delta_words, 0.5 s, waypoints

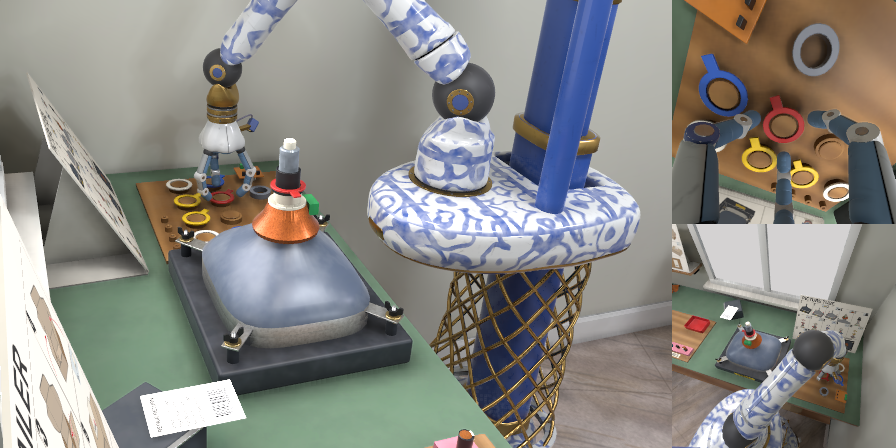R -183 677 1445, 0 100 0, 40 0 -92, 61, tips 0 -39 147, 33 20 146, -33 19 147. Base. Camera 711, 4 46 89, 100 -8 0

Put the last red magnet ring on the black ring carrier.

R down 16 tipaway 0 close 14t500509500i494496501m507496500
